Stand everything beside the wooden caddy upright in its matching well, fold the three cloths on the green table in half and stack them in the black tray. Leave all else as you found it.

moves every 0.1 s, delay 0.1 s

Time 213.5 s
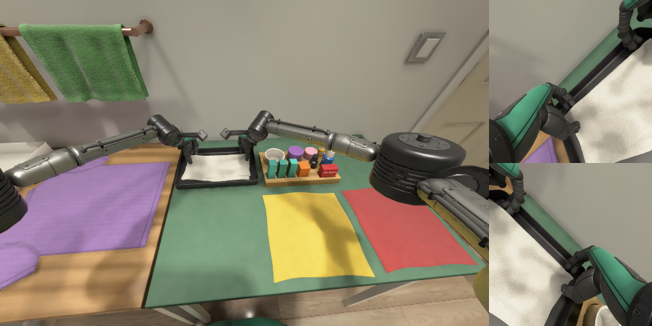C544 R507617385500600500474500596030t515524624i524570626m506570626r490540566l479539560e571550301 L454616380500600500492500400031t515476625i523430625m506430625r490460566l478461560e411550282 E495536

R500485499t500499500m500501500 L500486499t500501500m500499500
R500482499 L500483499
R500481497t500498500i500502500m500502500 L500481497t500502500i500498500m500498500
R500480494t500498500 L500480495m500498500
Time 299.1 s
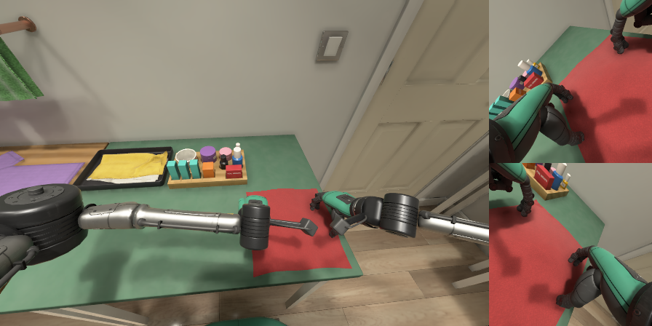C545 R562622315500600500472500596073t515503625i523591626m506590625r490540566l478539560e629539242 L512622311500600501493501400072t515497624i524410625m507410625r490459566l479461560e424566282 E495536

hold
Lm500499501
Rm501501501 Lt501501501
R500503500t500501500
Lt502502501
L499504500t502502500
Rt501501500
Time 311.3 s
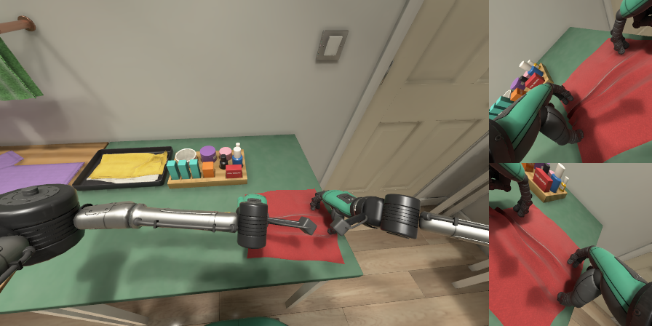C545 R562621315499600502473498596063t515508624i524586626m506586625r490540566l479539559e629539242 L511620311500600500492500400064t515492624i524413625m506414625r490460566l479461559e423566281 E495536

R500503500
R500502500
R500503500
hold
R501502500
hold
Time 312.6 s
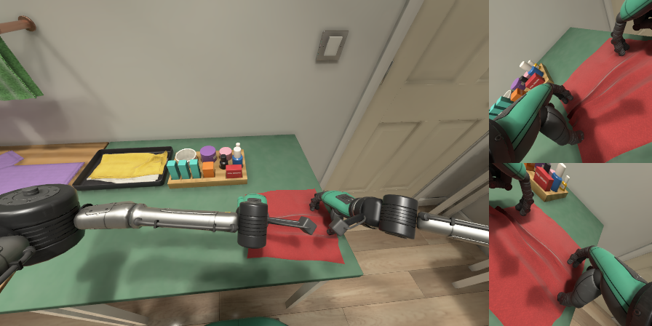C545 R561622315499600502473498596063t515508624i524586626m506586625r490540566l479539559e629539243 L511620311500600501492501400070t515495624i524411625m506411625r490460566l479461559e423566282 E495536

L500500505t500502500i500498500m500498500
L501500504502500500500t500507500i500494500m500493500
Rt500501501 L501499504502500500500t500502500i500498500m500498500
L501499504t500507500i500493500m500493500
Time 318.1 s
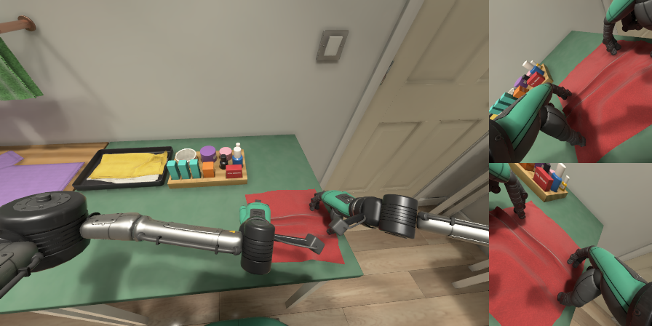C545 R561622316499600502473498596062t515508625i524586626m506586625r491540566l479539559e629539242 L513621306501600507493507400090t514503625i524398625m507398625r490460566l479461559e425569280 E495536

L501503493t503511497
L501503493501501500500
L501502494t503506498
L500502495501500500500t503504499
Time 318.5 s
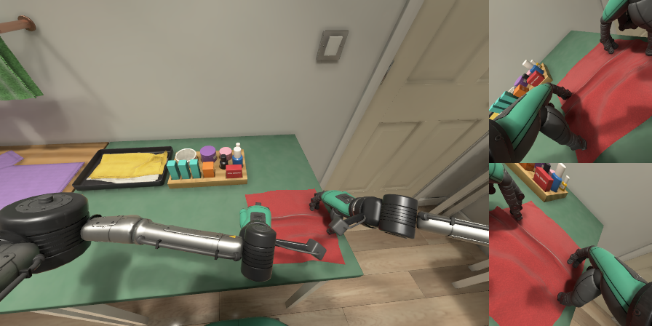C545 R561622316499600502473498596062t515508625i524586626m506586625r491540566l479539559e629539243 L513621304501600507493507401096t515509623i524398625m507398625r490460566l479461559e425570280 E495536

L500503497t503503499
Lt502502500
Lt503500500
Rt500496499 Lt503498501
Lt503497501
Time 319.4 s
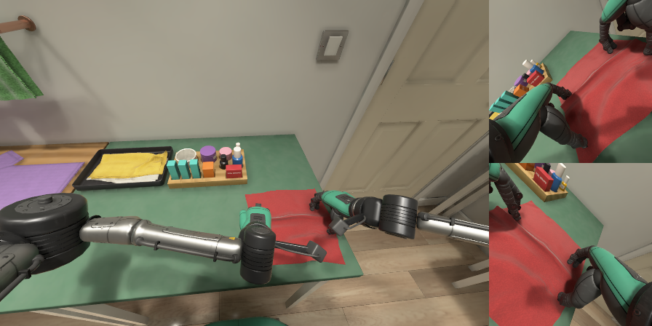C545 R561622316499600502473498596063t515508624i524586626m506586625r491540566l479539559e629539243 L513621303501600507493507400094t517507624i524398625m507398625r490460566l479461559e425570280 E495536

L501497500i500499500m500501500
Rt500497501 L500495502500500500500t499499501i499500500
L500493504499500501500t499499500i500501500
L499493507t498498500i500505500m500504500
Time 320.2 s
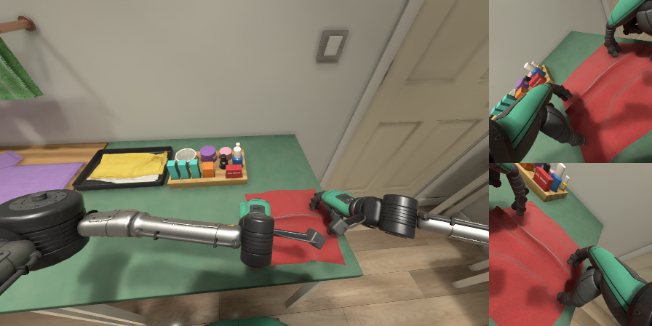C545 R561622316499600502473498596062t515508625i524586626m506586625r491540566l479539559e629539242 L512618307500600505492505400083t515502625i524404626m507404625r490460566l479461559e425568281 E495536

L499499510499500500500t500497500i500504500m500505500
L499499509499500500500t500493500i500504500m500505500
L498499508t500497499i500504500m500505500
L499500505499500500500t500499499i500504500
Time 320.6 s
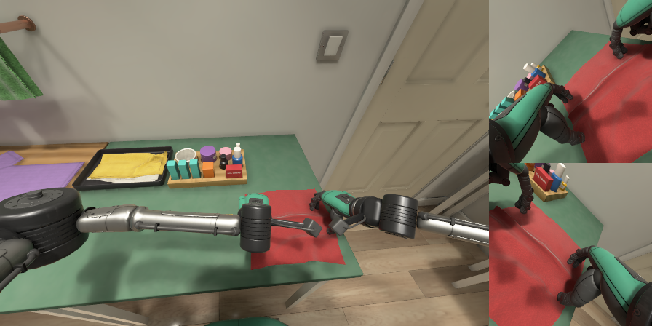C545 R561622316499600502473498596062t515508625i524586626m506586625r491540566l479539559e629539242 L512618310500600503492503400072t515496625i524409626m506411625r490460566l479461559e424568281 E495536

L499500503t500498500i500504500
Lt500496500i500501500m500503500
L500500501t500499500m500501500
Lt500498500i500501500m500501500
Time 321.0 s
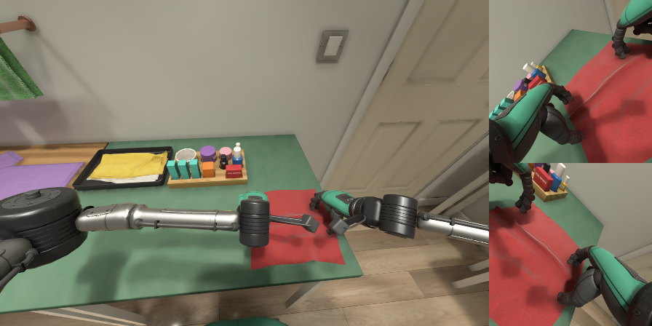C545 R561622316499600502473498596062t515508625i524586626m506586625r491540566l479539559e629539242 L511618312500600502492502400065t515494625i523413626m506414625r490460566l479461559e424567281 E495536

Li500501500m500499500
Lt500499500
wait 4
R501503499t500501500i500498500m500498500
R501503500t500507500m500496500
Rt501517499i499493500m500491499r500500498l500500498
R501503501t502529496i499487499m500486497r500500497
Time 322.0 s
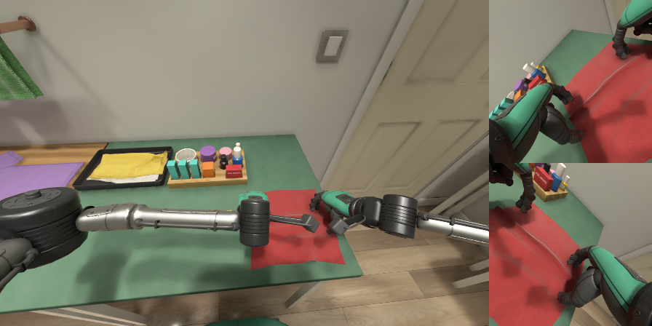C545 R562622316499600502473498596059t515509624i524584626m506583626r491540566l479539559e629539243 L512618312500600502492502400064t515493624i523413626m506414625r490460566l479461559e424567281 E495536

R501502502t502533494i499485498m500486497l501500497
R501502504i499487498m500489498r500500497
Rt501513496
R501500501t499496501i500501500m500501501r499500500
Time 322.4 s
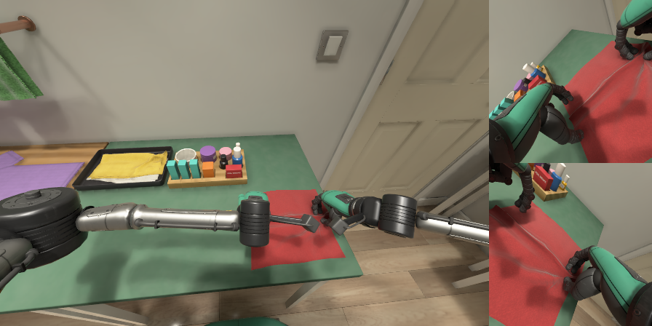C545 R562622316499600502473498596012t517540619i523568624m506567622r491540562l479539556e629540243 L511618312500600502492502400064t515493624i523413626m506414625r490460566l479461559e424567281 E495536

R502500500t498484504i501505501m500506502r500500502l500500502
R502500501t498478505i501508501m500509502r500501504l500500503
Rt499485504i501506502m500505502
R500501502t499489502r500500502l500500502
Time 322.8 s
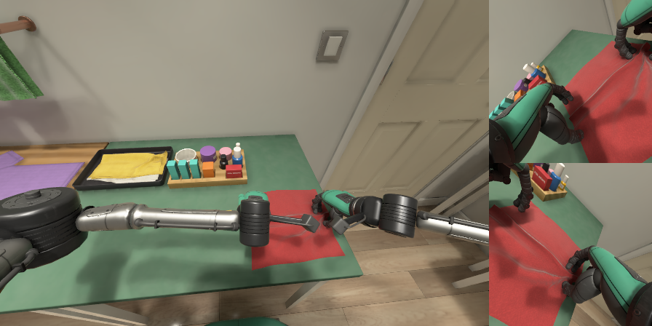C545 R562622317499600503473497596032t516526623i524574625m506574625r491540565l479539558e629540243 L511618312500600502492502400064t515493624i523413626m506414625r490460566l479461559e424567281 E495536

R501502501t499493502i500498501m500498501
R501503500t499493501
Rt499498501i500496499m500496500
R502503500t499504500i500495499m500497499
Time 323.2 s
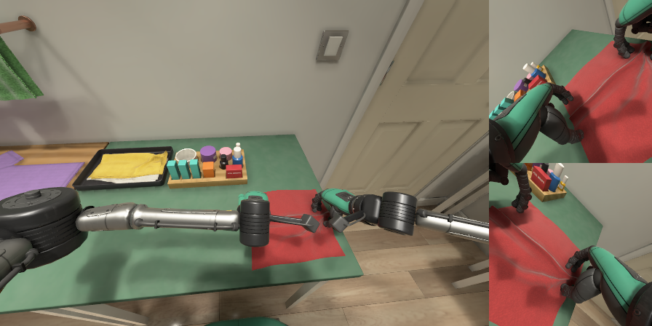C545 R562622317499600503473497596033t516524624i524572626m506573626r491540566l479539559e629540243 L512618312500600502492502400064t515493624i523413626m506414625r490460566l479461559e424567281 E495536

Rt500512498i499493498m500494498r500500498l500500498
R502503501t501521494i499489497m499491496r500500497
R502503502t502527491i499487497m499488496l501500497
R501502503t499494502i501504502m500503502r500500499l501500500
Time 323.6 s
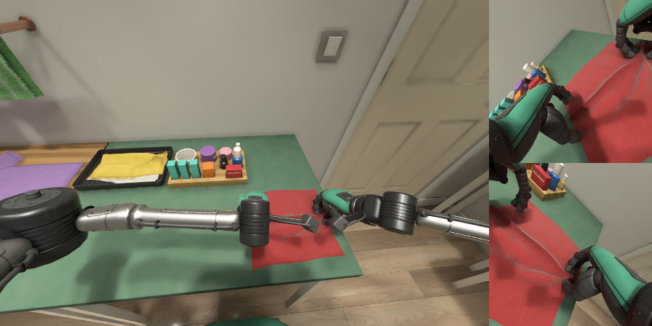C544 R561625317499600502473498596003t517543619i523560623m506562622r491540563l479539557e627543243 L510620312500600502492502400064t515493624i523413626m506414625r490460566l479461559e422570282 E495536

Rt498487505i501504503m501502504r499500503l500500502
R501501501t499496502i500502501m500500501r499500502l500500502
R501503501t501513496i499494498m500492498r500501498l500500499
Rt502519493i499490497m500489496r500500497
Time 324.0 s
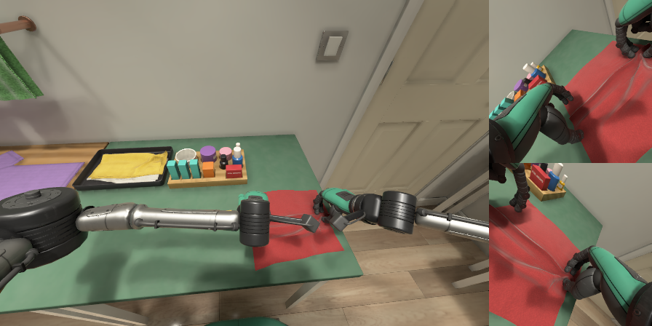C545 R563622318499600503473497596011t516536623i523562625m506563624r490540565l479539559e629540243 L512617312500600502492502400064t515493624i523413626m506414625r490460566l479461559e424567281 E495536

Rt502522491i499490497m500490496r500500497l501500497
R501502502t501515493i499492498r500500497
Rt502518492i499491497m499492497l501501498
R502502501r500500497l500500498
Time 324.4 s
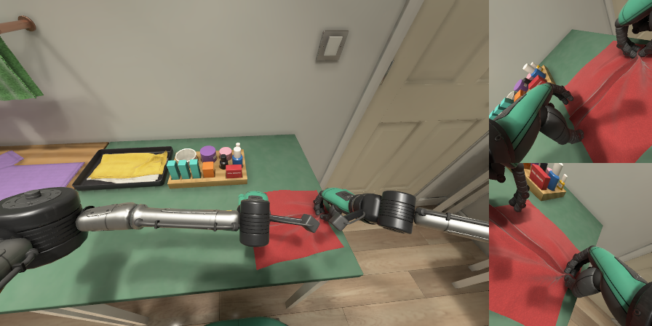C545 R563623319499600503473497596000t516543621i523557623m506558623r490540561l479539556e628540244 L511618312500600502492502400064t515493624i523413626m506414625r490460566l479461559e424567281 E495536

R502502502t502519492i498490497m499491497l500500498
Rt502520491m500490496r500501497l500500498
R502503502l500501498
R502503502t502521490i498489496m499490495l500501498
R502502502r499501499
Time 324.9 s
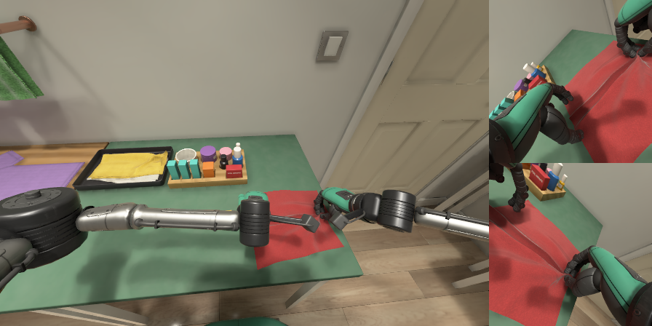C544 R562625319499600503473497596000t516543622i523557624m507557623r490541558l479540553e627543243 L510620312500600502492502400064t515493624i523413626m506414625r490460566l479461559e422570282 E495536

Rl500501499
Ri499488496r500501499
Rr500501499
Rt502522490r500502499
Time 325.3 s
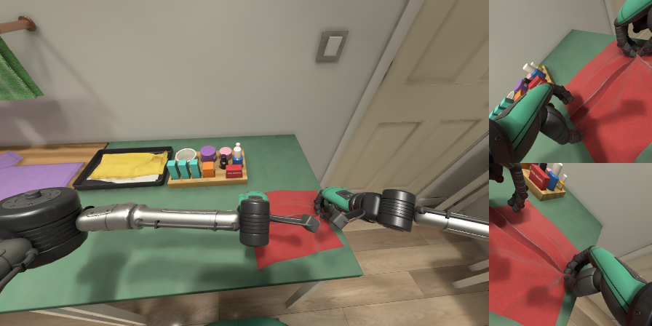C545 R563622319499600503473497596000t517542622i523556624m505555623r490542556l478542551e629540244 L512618312500600502492502400064t515493624i523413626m506414625r490460566l479461559e424567281 E495536

Rm500491496
hold
Rt502523489m500491496
Ri497488495
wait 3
Li500499500
Lt500495500i500502500m500503500r500500499
L500500500t500497500r499500500
Lt500494500m500503500
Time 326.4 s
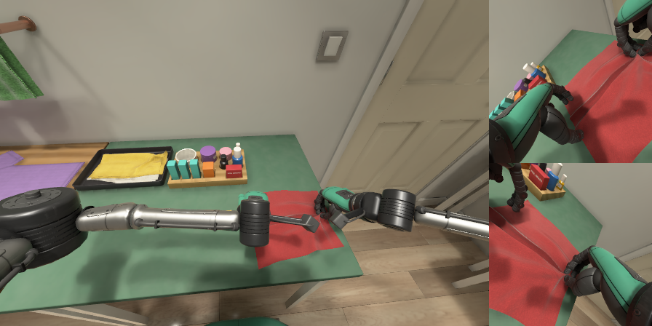C544 R562625319499600503473497596000t516543622i523556624m505554623r490543556l478542551e627543243 L510620312500600502492502400061t515491624i523414626m506415625r490460566l479461559e422570282 E495536

L500499499t500501500i500499500m500501500
Lt500497500i500504500m500504500
Lt500496500m500505500
L500500500t500496500m500505500
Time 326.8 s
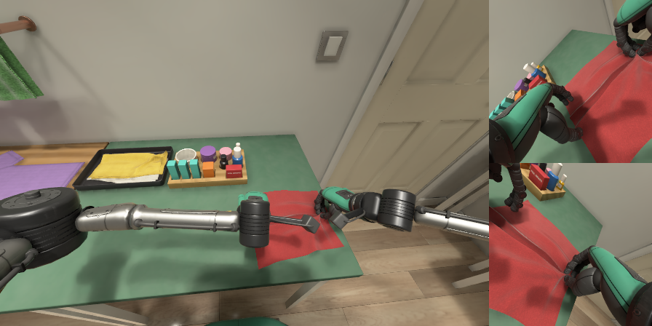C544 R562625319499600503473497596000t516543622i523556624m505554623r490543556l478542551e627543243 L510620311500600502492502400058t515489625i523415626m506417625r490460566l479461559e422570282 E495536

L500500499499500500500t500496500i500504500m500505500
Lt500496500i500505500m500505500
L500499499t500496500i500505500m500505500
Lt500496500i500505500m500505500
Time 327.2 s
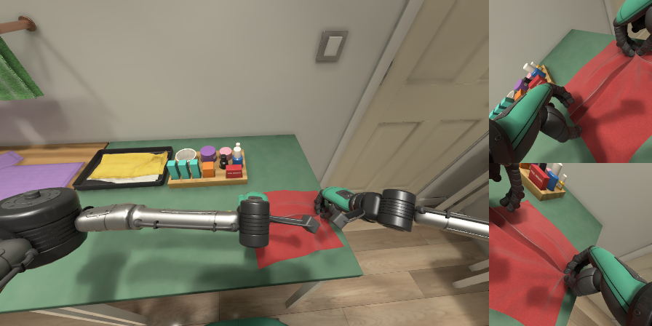C544 R562625319499600503473497596000t516543622i523556624m505554623r490543556l478542551e627543243 L510620311500600501492501400046t515484625i523421626m506424625r490460566l479461559e422570282 E495536

L500499499t500496500i500506500m500505500
Lt500496500i500506500m500504500
Lt500496500i500506500m500504500
L501500500t500495500i500504500e501497502
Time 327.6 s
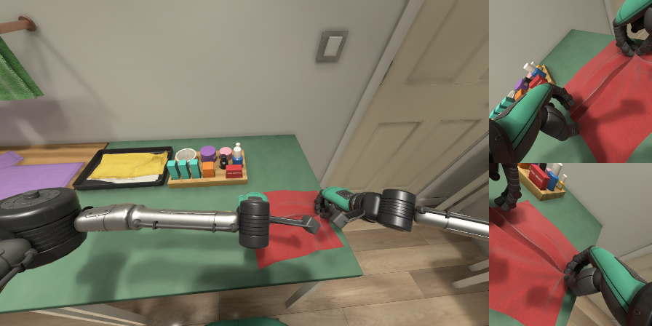C544 R562625319499600503473497596000t516543622i523556624m505554623r490543556l478542551e627543243 L510620310500600501492501400035t515479625i523428626m506430625r490460566l479461559e422570281 E495536

Lt500496499i500503499m500502499
Lt500490498i500506499m500505499r500500498l500499498
L500501500t499499500i500501500m500499500r501500500l500499500
L500502500m500499501l500500501
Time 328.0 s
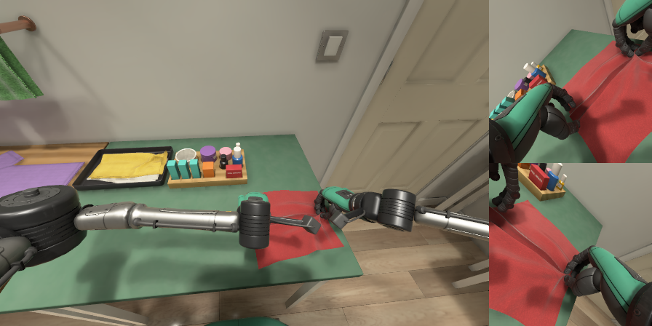C545 R563622319499600503472497596000t516543622i523556624m505554623r490543556l478542551e628540244 L511617310500600501492501400021t516471623i523435625m506435625r490460565l478461558e424567282 E495536

L500504500r500500501
L500504500m500499500
L500504500i500499500
L500504501
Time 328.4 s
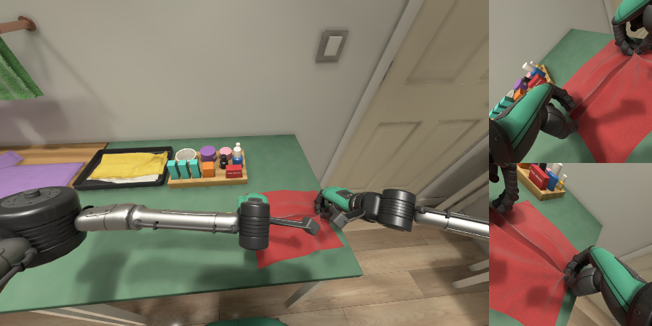C545 R563622319499600503473497596000t516543622i523556624m505554623r490543556l478542551e628540244 L511618310500600501492501400026t515474624i523434625m506433625r490460566l478461560e424567281 E495536

L500504501
L500504501
hold
L500502501
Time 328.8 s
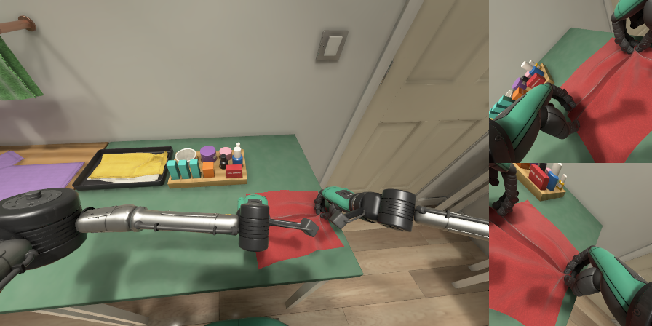C545 R563622319499600503473497596000t516543622i523556624m505554623r490543556l478542551e628540244 L511619310500600501492501400026t515474624i523433625m506432625r490460566l478461560e424568281 E495536

hold
hold
L501500500
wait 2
L500502500
L500503500
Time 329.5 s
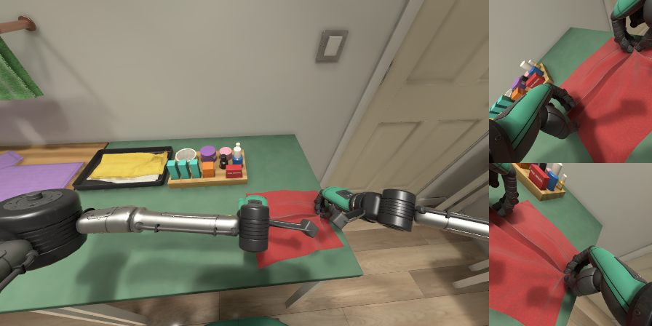C545 R563622319499600503473497596000t516543622i523556624m505554623r490543556l478542551e628540244 L511620310500600501492501400026t515474624i523433625m506432625r490460566l478461560e424568281 E495536

L500504501
L500503501
L500503501
L500504500
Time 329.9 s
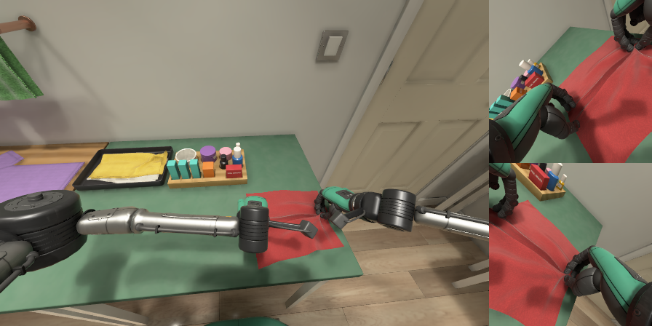C544 R562625319499600503473497596000t516543622i523556624m505554623r490543556l478542551e627543243 L510624310500600501492501400026t515474624i523433625m506433625r490460566l478461560e422571281 E495536

hold
Lt501500500
Lt501500500
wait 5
L500503501i500501500
L500503502t501493499i500504499m500503499r500500499l501500499
L499504503t502486497i499507498m500506498r500500497l501500497
L499503503t503477493i499511497m499510496
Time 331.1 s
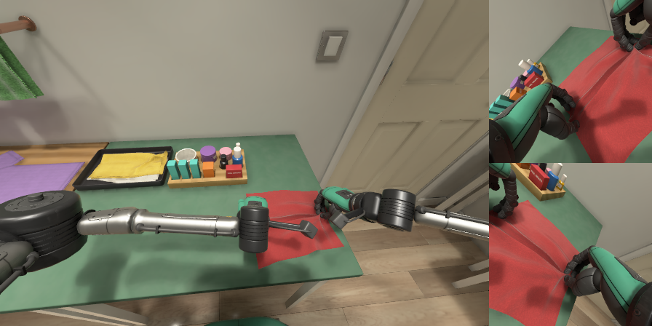C544 R562625319499600503473497596000t516543622i523556624m505554623r490543556l478542551e627543243 L510624310500600501491501400024t514474624i523434625m506434625r490460565l479461559e422571281 E495536

L498503505t504471490i499512497m499511496r500500497l501500497
L499502505t502480492m500508497r500500497l501499497
L499501504t501489496i499507498m500506499
L500503503t501490496r500500497l500500498
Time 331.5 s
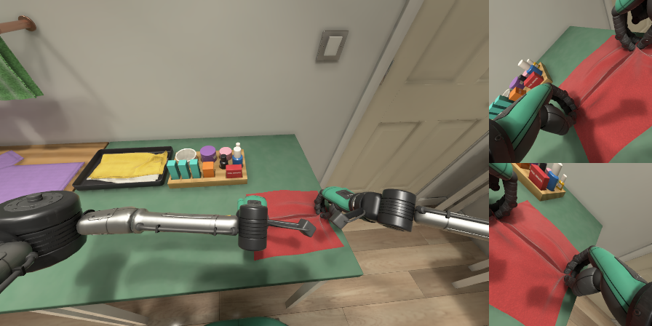C545 R563622319499600503473497596000t516543622i523556625m505554623r490543556l478542551e628540244 L511622311500600501492501400000t517457620i523442623m506443622r490460561l479460555e423568280 E495536

L500503504i499507498r500499497l500500498
L499503504t500491497m500504499l500500498
L499503504t500492498i499506499r500499498l500499498
L499503504r500499498
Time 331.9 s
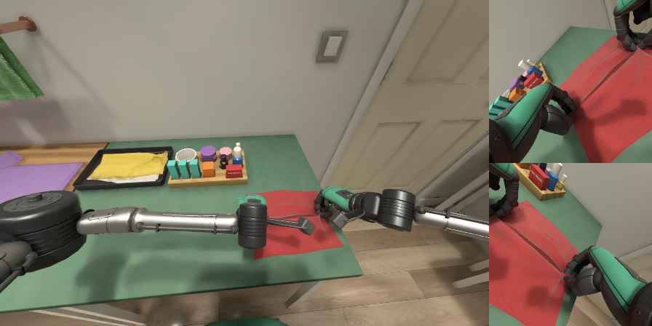C544 R562625319499600503473497596000t516543622i523556625m505554623r490543556l478542551e627543243 L510625312500600501491501400000t517457620i523443624m506443623r490459559l479460553e422571281 E495536

L499503505t500488496i499507498m500506498l500499499
L498504505r500499499l500499499
L498503505t501483493i499510497m499508497r499499499
L498503505m499508496
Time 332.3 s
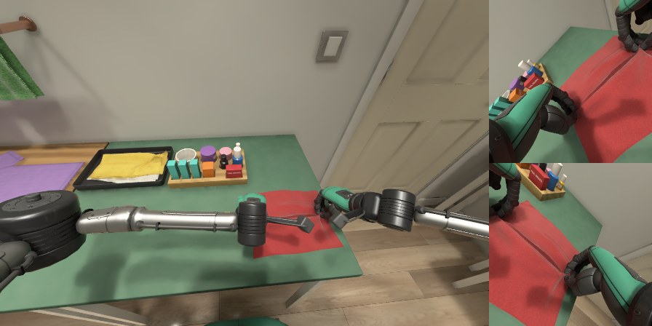C544 R562625319499600503473497596000t516543622i523556625m505554623r490543556l478542551e627543243 L510624313501600501491501400000t517458622i523444624m506444624r490458557l478459551e422571281 E495536

L498503506t501480491i498511496m499509495r500499499
Lt501478490i498511495m500510495
L498503505i498512495
L498503505
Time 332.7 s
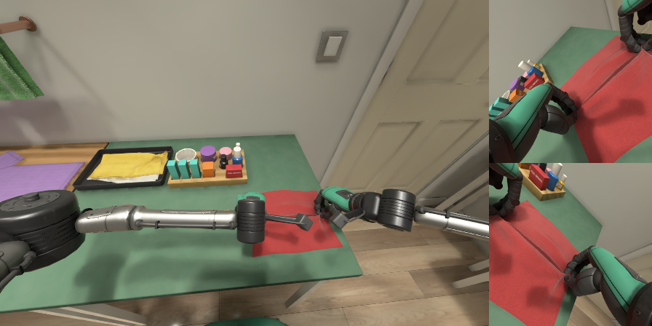C544 R562625319499600503473497596000t516543622i523556625m505554623r490543556l478542551e627543243 L509624314501600501491501400000t517459622i523444625m506445623r490457556l478459551e421571281 E495536

L498503506t501478490
Lt501477490m499510495
Li497513495
hold
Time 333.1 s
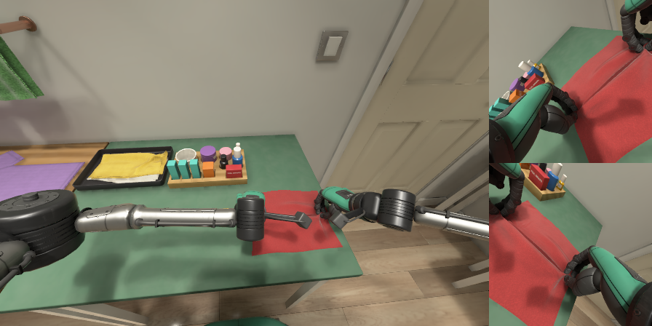C544 R562625319499600503473497596000t516543622i523556625m505554623r490543556l478542551e627543243 L509624315501600501491501400000t517458622i524444625m507445624r490457556l478459551e421571281 E495536

Lm499511494
Lt502477489i498515494
hold
hold
Lt501476489
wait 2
R502502501 L500503502
R502501501 L500502502m498511494
R502500501 L500501502
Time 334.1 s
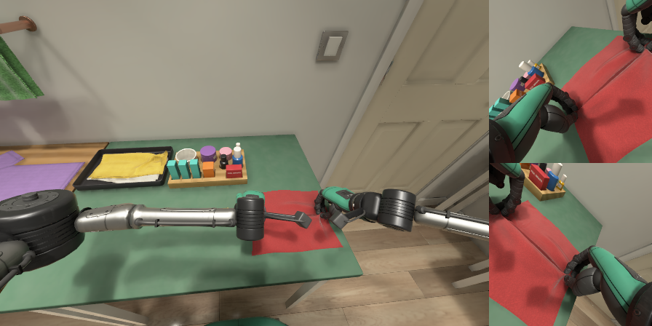C544 R562625319499600503473497596000t516543622i523556625m505554623r490543556l478542551e627543243 L509624315501600501491501400000t518458623i524444625m508446624r490457556l478459551e421571281 E495536

R501498501 L499499502
R501496501 L499497502
R500494501499500500500 L499495502
R500493501 L500494501
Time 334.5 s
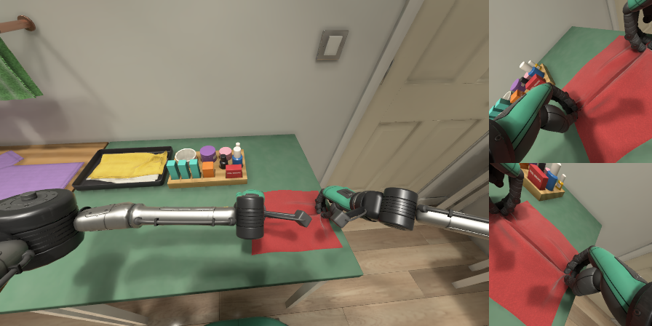C545 R563621319499600502473498596000t516543622i523557625m505554623r490543556l478542551e628540243 L510620315500600501492501400000t518458623i524443625m508446624r490457556l478459551e422568280 E495536

R500493501 L500493500
R500493501 L501493500499500501500m497512494
R500493500 L501493500
R500493501 L501494500t501476488
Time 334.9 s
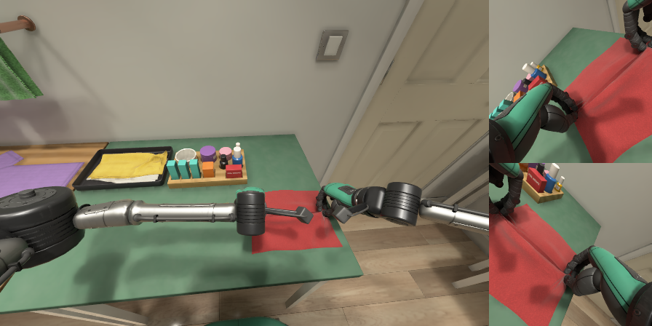C545 R563618320499600502473498596000t516543622i523557625m505554623r490543556l478542551e629539243 L510617316499600500492500400000t518457623i524444625m505449623r490457556l478459551e423566281 E495536

R500493501 L500494500i496515494
R499493501499500500500 L500494500m501507496
R499493500 L500493500
R500494500 L500493500i497516494
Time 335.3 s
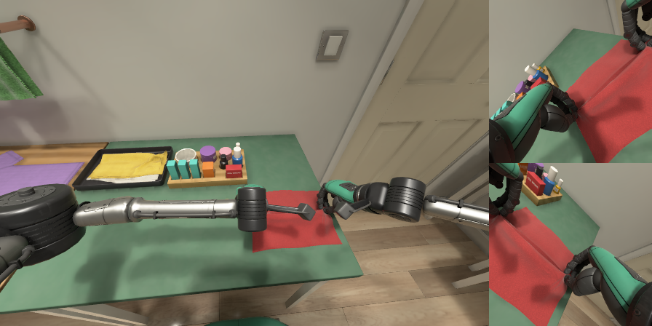C545 R563615320499600501473499596000t516543622i523557625m505554623r490543556l478542551e629538242 L510615315499600500492500400000t518457622i523443625m505450622r490457556l478459551e423566281 E495536

R500494500 L500493501500499500500
R500494501 L500495501
R500495501500500499500 L500496500t501476488
R500497501 L500497500
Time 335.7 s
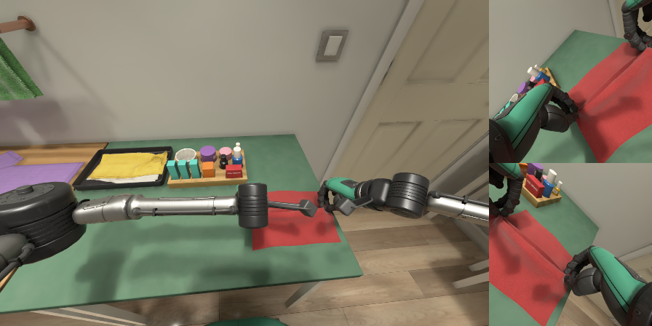C545 R563613320500600501473499596000t516543622i523557625m505554623r490543556l478542551e629538242 L510613316499600500493500400000t518457622i524444626m506450622r490457556l478459551e423565282 E495536

R500498500 L500497500m500508496
Li496516493
hold
Li497517493
